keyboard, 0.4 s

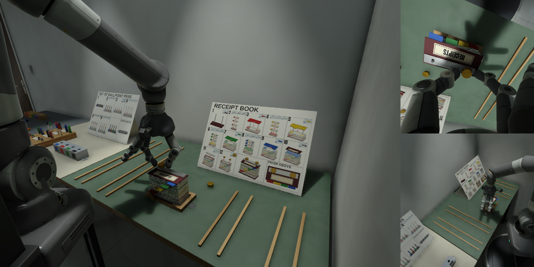R -147 324 608, -1 100 1, -96 -1 28, 30, tips 0 -28 176, 30 123 158, 0 26 178, -30 125 157. Base. Camera 449, -1 35 94, 100 3 0

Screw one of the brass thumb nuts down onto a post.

> q21 x12 thumb 0 6 0 middle 0 -6 0
